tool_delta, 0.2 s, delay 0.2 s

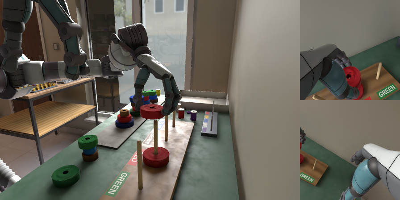R -174 32 314, 0 100 0, 94 0 -34, 119, tips 21 -14 152, 30 130 154, 6 130 155. L 4 193 560, -15 94 -29, -90 -1 43, 70, tips 22 -13 153, 30 -103 154, 6 -104 154. Base. Camera 1246, 0 29 96, 100 1 0

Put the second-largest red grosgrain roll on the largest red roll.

R501499499t500500500 L501489504501499500485t500482499i500511499m500508499 B500500500
